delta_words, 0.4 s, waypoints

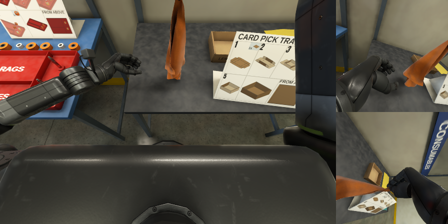R 27 187 427, 64 76 -7, 26 -14 96, 0, tips 15 53 121, 23 54 127, 4 52 127, -13 47 122, -27 49 109. L -125 397 371, 85 50 15, 17 0 -98, 32, tips 15 -23 124, 21 -70 125, 4 -71 125, -13 -71 122, -28 -72 110. Base. Head 0 66. Camera 573, 0 92 39, 100 0 0

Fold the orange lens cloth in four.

R right 0 tipaway 0 open 1t506529480i495472485m501484490r500500500l500501500 L right 0 open 1t500499500i500501500m500500500r500500500l500500500 B500500500
